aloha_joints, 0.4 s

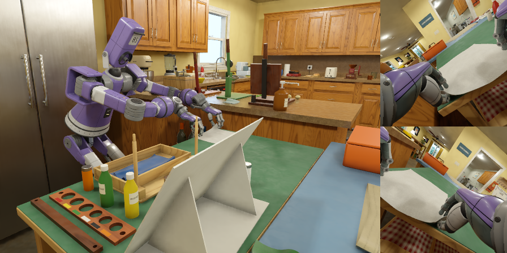R joints 105 2 -88 85 17 -94 94, 604 86 20, 30 -7 -95, 93 -21 31, 15, tips 15 31 124, 23 62 125, 6 62 125, -10 40 66. L joints 84 60 -55 95 50 -38 26, 647 286 21, 30 -7 -95, -93 21 -31, 15, tips 15 -32 124, 24 -62 125, 6 -62 125, -10 -40 66. Torso joints 321. Base. Camera 1139 -1144 424, -41 87 -26, 90 43 1
[1.458, 1.051, -0.969, 1.657, 0.880, -0.666, 0.459, 0.15, 0.015, -0.032, 0.124, 0.024, -0.062, 0.125, 0.006, -0.062, 0.125, -0.010, -0.040, 0.066, 1.837, 0.039, -1.543, 1.485, 0.298, -1.640, 1.638, 0.16, 0.015, 0.031, 0.124, 0.023, 0.062, 0.125, 0.006, 0.062, 0.125, -0.010, 0.040, 0.066, 0.321, 0.000, 0.000, 0.000]

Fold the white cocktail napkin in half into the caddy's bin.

[1.450, 1.059, -0.967, 1.665, 0.877, -0.663, 0.465, 0.06, 0.015, -0.037, 0.124, 0.024, -0.058, 0.125, 0.006, -0.056, 0.126, -0.010, -0.040, 0.066, 1.834, 0.041, -1.544, 1.497, 0.296, -1.648, 1.641, 0.06, 0.015, 0.037, 0.124, 0.023, 0.057, 0.125, 0.006, 0.057, 0.125, -0.010, 0.040, 0.066, 0.321, 0.000, 0.000, 0.000]
